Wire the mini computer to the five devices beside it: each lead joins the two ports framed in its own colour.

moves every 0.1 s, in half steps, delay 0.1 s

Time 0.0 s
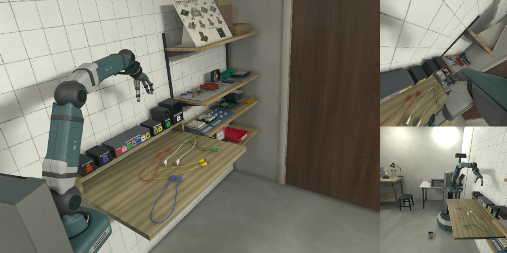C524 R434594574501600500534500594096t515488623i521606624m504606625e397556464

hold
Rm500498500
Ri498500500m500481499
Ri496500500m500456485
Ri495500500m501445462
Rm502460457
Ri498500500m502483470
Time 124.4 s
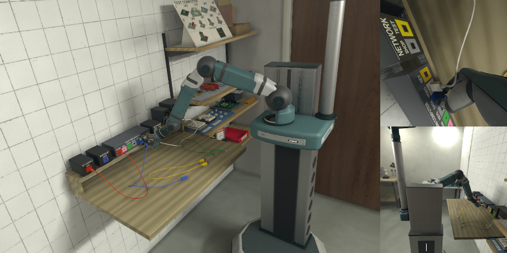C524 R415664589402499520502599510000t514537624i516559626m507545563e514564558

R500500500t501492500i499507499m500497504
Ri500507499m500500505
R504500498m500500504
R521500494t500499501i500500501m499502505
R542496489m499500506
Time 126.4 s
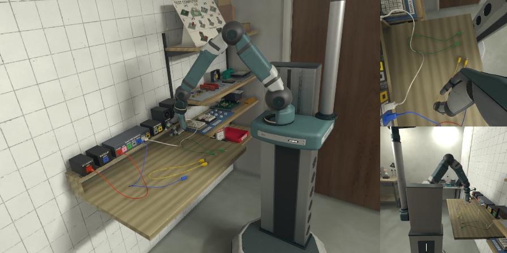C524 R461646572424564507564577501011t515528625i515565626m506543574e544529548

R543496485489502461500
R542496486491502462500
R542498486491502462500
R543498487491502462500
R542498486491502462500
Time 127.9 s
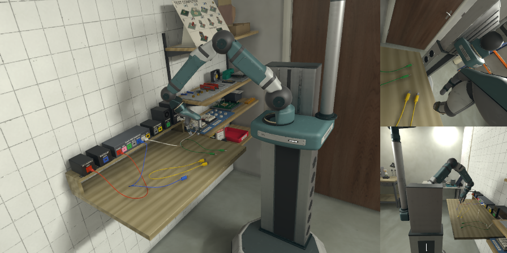C524 R491646562496600491599503489011t515528625i516565626m506543574e533538550

R500500500494494500500i499501500
R500500500490486502500
R501500501485480502500
R500500503480476504500
R500500503478472504500
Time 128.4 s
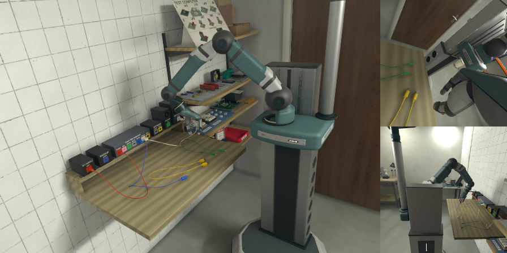C524 R491646562496598480600505502011t515528625i515566626m506543574e533538551

R499502501476472503500
R499502501476472503500
R499502501476470506500
R500500503476470506500
R500500503475472504500
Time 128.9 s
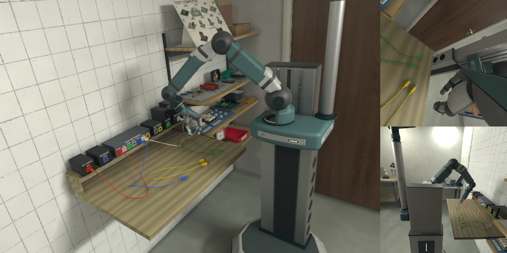C524 R491646562501591458595512527011t515528625i515566626m506543574e532539553

R499502501475472504500
R497504500476472506500
R499502501476472506500
R499502501476472506500
R499502501476472506500
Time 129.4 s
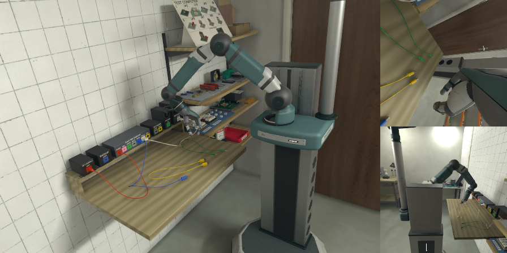C524 R491646562511579440584525548011t515528625i515566626m506543574e530541555

R497502500476472506500
R497502500476472506500
R499502501476470506500
R499502501473470506500
R497502500476472506500
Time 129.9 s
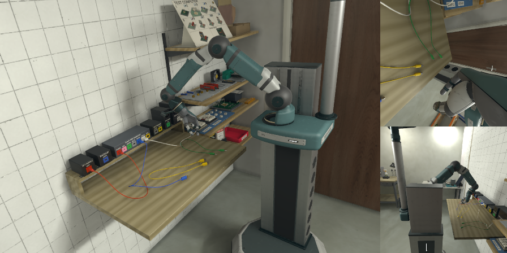C524 R491646561525564428567542561011t515528625i515566626m506543574e528544557

R499502499476472506500
R499504499476472506500
R497504500475472507500
R497502500475472507500
R497502500475472507500
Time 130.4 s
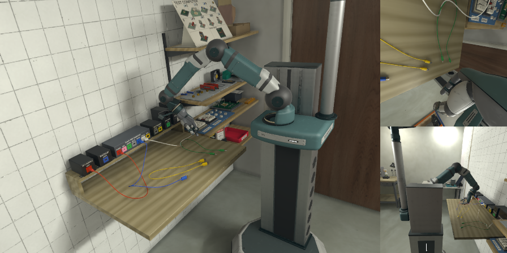C524 R491647561542549424547560565011t515528625i515566626m506543574e526547558

R499502499476472506500
R499502499476472506500
R499502499475472507500
R497502497475472507500
R497502497476472506500
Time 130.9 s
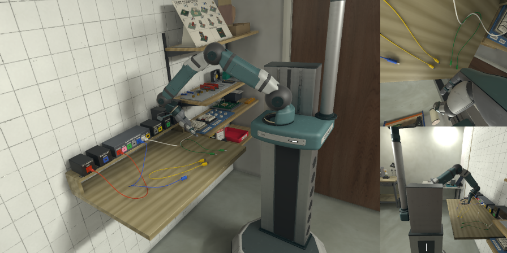C524 R491646561560535428526576559011t515528625i515566626m506543574e523551559

R497502497476472506500
R499502499475472507500
R499502499475472507500
R498502496476472506500
R498502496476472506500
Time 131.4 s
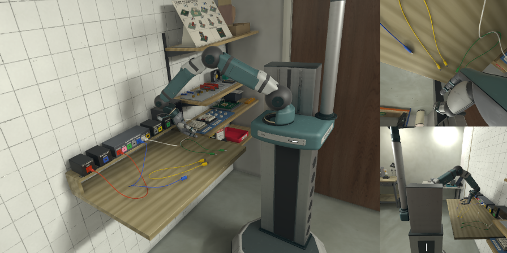C524 R491647560576523440508589544011t515528625i515566626m506543574e520555559

R498502496476472506500
R498502496475472504500
R498500496475472504500
R498500496476472506500
R500500497475472507500
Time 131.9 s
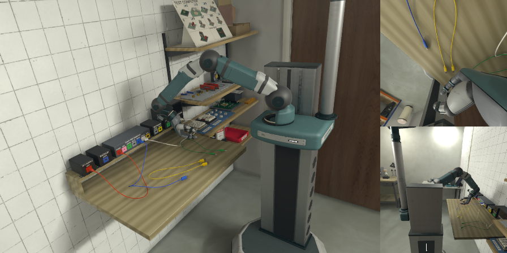C524 R491647559589515457494597523011t515528625i515566626m506543574e518558557

R500500497475472504500
R498500496475472504500
R498502496475472504500
R500502494475472504500
R500500494475472504500
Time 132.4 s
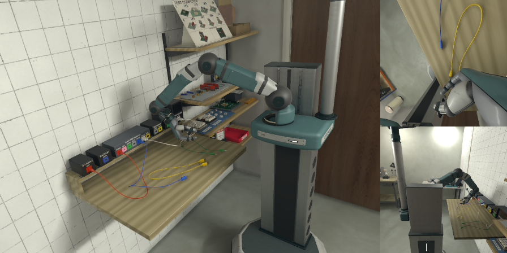C524 R491647559597512479487599496011t515528625i515566626m506543574e515561556

R500498494475472504500
R501498496475472504500
R501500496475472504500
R501500496475472504500
R501500496475472504500
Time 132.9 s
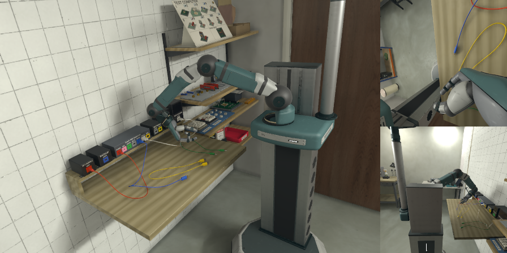C524 R491647559599514503487594469011t515528625i515566626m506543574e514562553

R501498496475472504500
R501498496473474503500
R501498496475474502500
R501500496473474503500
R501500496473472503500
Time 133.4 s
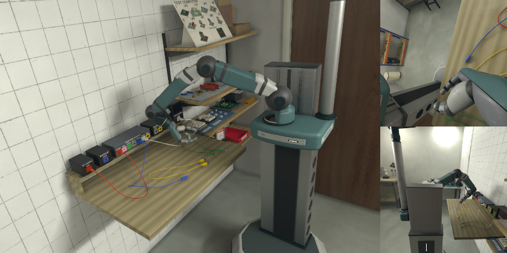C524 R491647558595521523496583445011t515528625i515566626m506543574e514562551

R501498496473472503500
R501498496473474503500
R503498497473474503500
R503498497473474503500
R504496496475474502500
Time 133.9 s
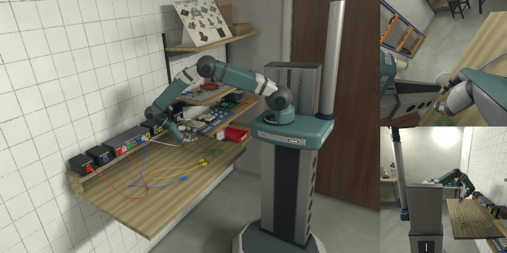C524 R491647558586532540510567426011t515528625i515566626m506543574e514561548

R504496496473474500500
R503498497472474502500
R501498499472474502500
R501498499472474502500
R503498497472474502500
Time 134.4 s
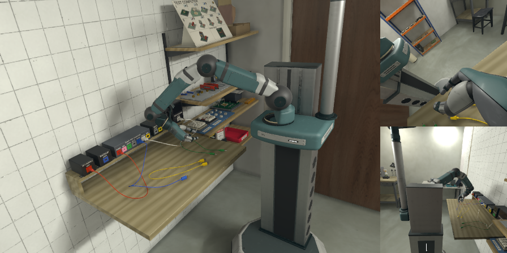C524 R492647558574545550529546416011t515528625i515566626m506543574e514560546

R503498497472476502500
R503496497472476502500
R501496499472476502500
R503496500472476502500
R503498500470476500500
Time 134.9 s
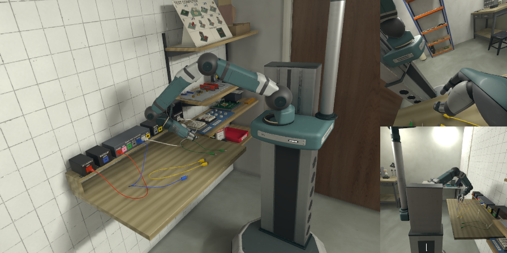C524 R492646557561560552548524416011t515528625i515566626m506543574e515558545

R503498500470476500500
R503498500473478500500
R501498499484488500500
R500498500494496500500
R500500500
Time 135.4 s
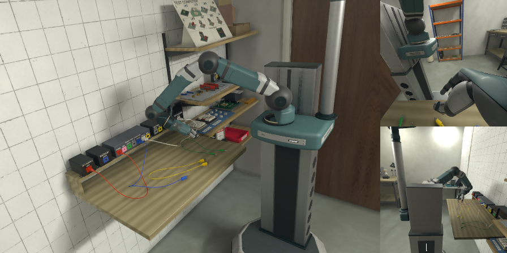C524 R492646557553570548560509421011t515528625i515566626m506543574e516557545

hold
hold
hold
R500500500494494500500
R500498500486490501500
R500498500489492501500
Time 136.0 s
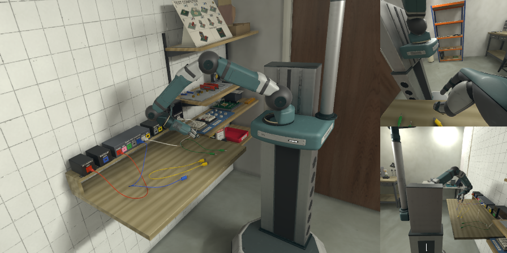C524 R492646557551572547563505423011t515528625i515566626m506543574e516556545

hold
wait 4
R501500499
hold
hold
hold
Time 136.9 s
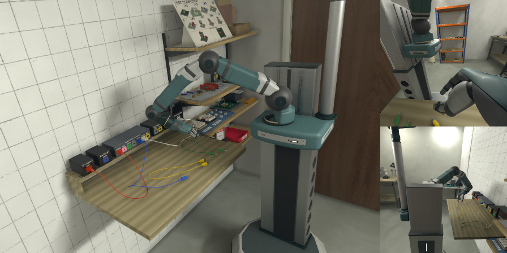C524 R492646557551573546564504423011t515528625i515566626m506543574e516556545

B504500500
B516500500
B532500501
B546500501
B552500502
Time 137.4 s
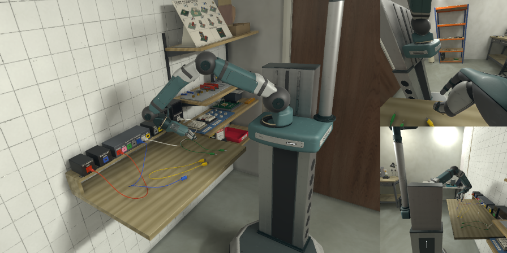C524 R485646547550573546564504423011t515528625i515566626m506543574e509556535

B550500502
B542500501
B528500501
hold
hold
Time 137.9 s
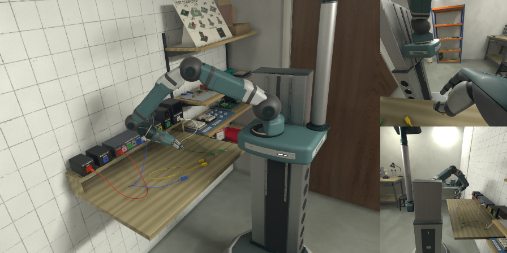C524 R473647531550573547565504424011t515528625i515566626m506543574e497556520

hold
hold
hold
hold
R501502501
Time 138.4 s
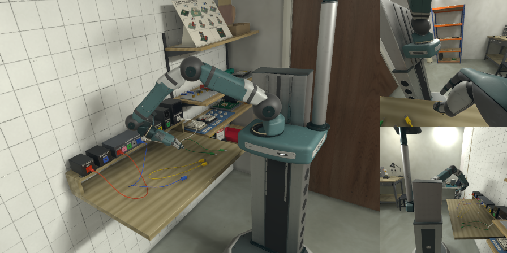C524 R473646532550573546565504424011t515528625i515566626m506543574e498556520

R499518499500500500500
R496538499
R494558498
R494572498499498501500
R493580496
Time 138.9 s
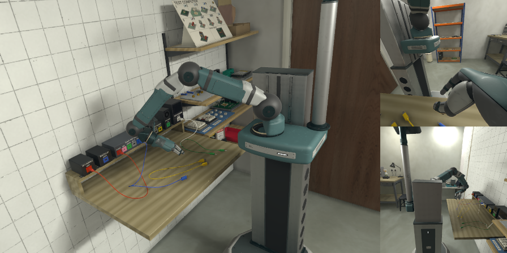C524 R472658532550573547565504424011t515528625i515566626m506543574e493564520

R491582498
R493578499
R494572498499498501500
R494560498
R496544499
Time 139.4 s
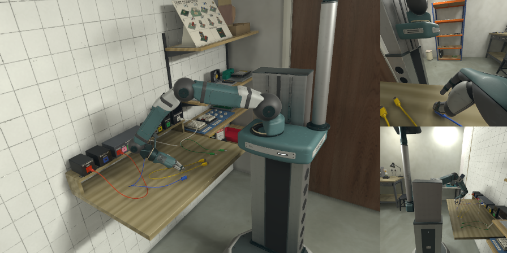C524 R471678531549573547566503425011t515528625i515566626m506543574e488579520

R499524499
R500508500
hold
hold
hold
R506516505501502499500
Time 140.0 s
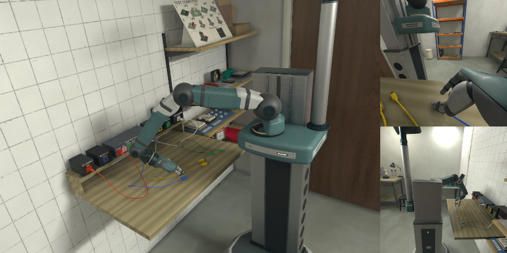C524 R470681531549574547566504425011t515528625i515566626m506543574e487582520

R510534509503504497500
R509542508
R504538504500502500500
R501530501500500500500
R500524500
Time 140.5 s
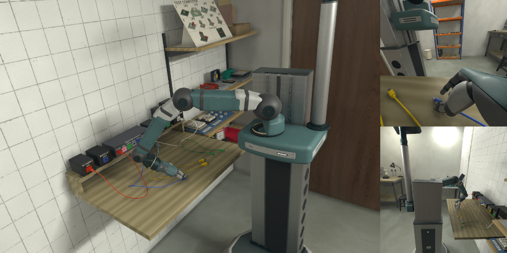C524 R472690533551572546564503423011t515528625i515566626m506543574e486590522

R500514500
hold
hold
Rt501506500i501494500
hold
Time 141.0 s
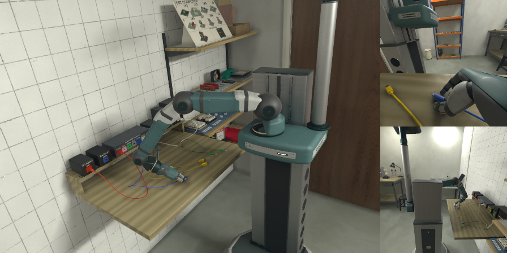C524 R472692533551572546564503423010t515530625i515565626m506543574e485591522

Rt500506500i501494500
Rt500505500i501494500
Rt499505500i500494500
Rt500505500i501494500
Rt500504498i500496498
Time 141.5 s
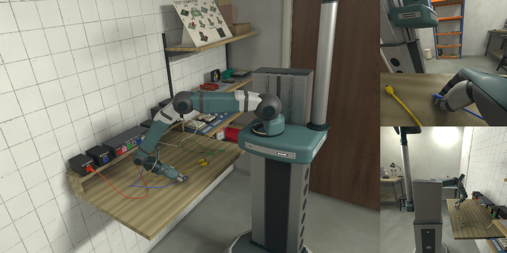C524 R472692533551572546564503423000t515536625i516557627m506543574e485591522

Rt501507497i501492497m500500498
Rt501511495i502489495m500500497
Rt501511496m500500497
Ri502489496m500500497
Rm500500497
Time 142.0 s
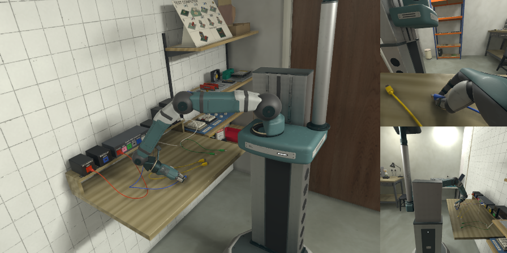C524 R472692533551572546564503423000t515537624i517556625m506544570e485591522

Rm500500497
hold
Rm500500497
R500482500503502503500t502513496i502486495m500500497
R500452500509506505500t502514496m500500497
R501422499515510508500m500500497
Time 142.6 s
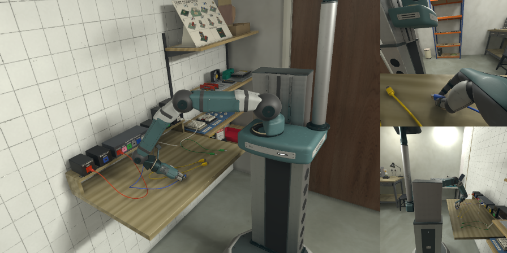C524 R472688533551572547563507422000t515537624i516556626m506544565e486586522

R501402499519514512500i502485494m500501498
R500400500521518513500
R497410500522520514500
R497428500524522516500
R496446499525524517500
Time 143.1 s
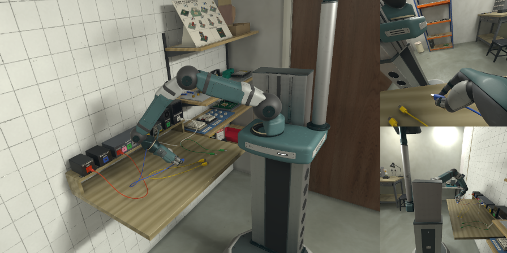C524 R472664533550569553547530417000t515538624i516556626m506545563e495561521

R494462500522526517500
R493472499522526517500
R493478499521526516500
R493480499519526517500
R493484502519528517500
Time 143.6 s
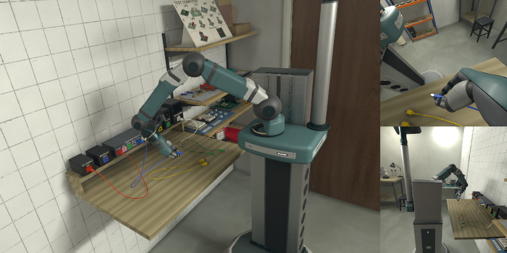C524 R470656532552566554520553417000t515538624i516556626m506545563e501550520

R493486502517528517500
R492486501517528517500
R492488501515530519500
R494490500515530519500
R494490500514530518500t503514495m500500499
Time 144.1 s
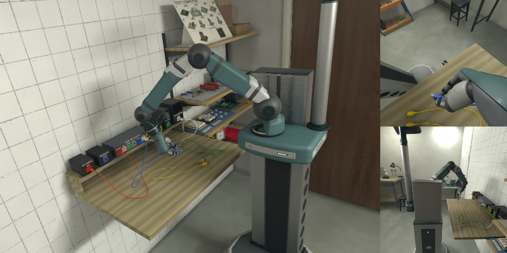C524 R468652532556567549484567427000t515538624i516556626m506545563e507543520

R492492501512530519500
R492494501511532518500
R493494502511532518500
R493494502510532519500
R493494502508532518500
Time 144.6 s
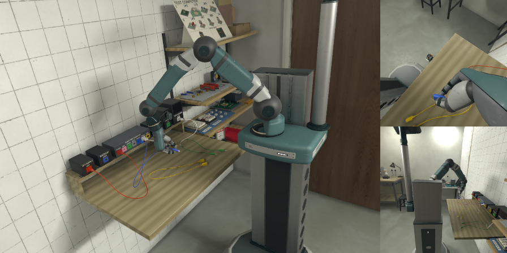C524 R466651532557571540456568442000t515538624i516556626m506545563e513537520

R493494502508532518500
R493496502507532519500
R493496502507532519500
R494496500504532520500
R494498500503532518500
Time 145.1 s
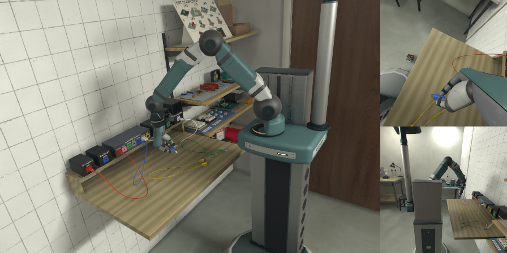C524 R464650532555579527430561463000t515538624i516556626m506545563e520532521

R493498502503532518500
R495498503501532520500
R496498502501532520500
R496500502498532520500
R494500500498532520500
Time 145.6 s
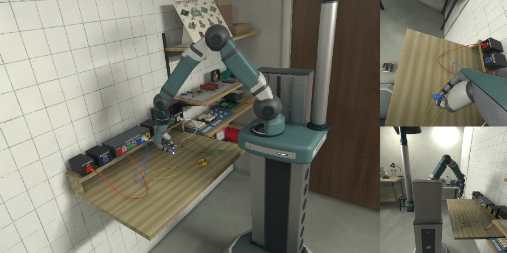C524 R462650532546588513413547488000t515538624i516556626m506545563e525529520

R494500500497532521500
R496500502497532521500
R496502502496532520500
R496502502496532520500
R496502502493530520500
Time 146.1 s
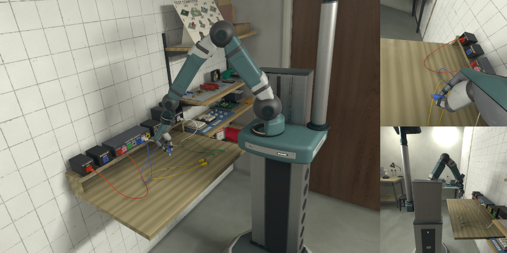C524 R460651531530595498406530515000t515538624i516556626m506545563e530526520

R497502503493530520500
R497504503491530522500
R497506503490530523500
R497506500490528523500
R497508500489528522500
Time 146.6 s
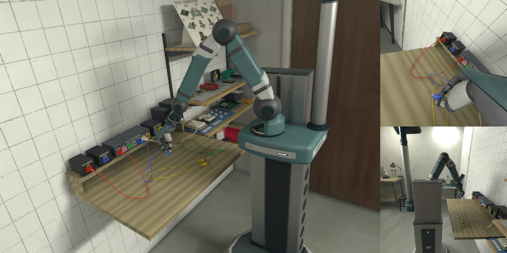C524 R458652531507598484409513539000t515538624i516556626m506545563e532525521

R499510501489528522500
R499510501487528523500
R499512501487526523500
R499514501486526525500
R497516503484524524500
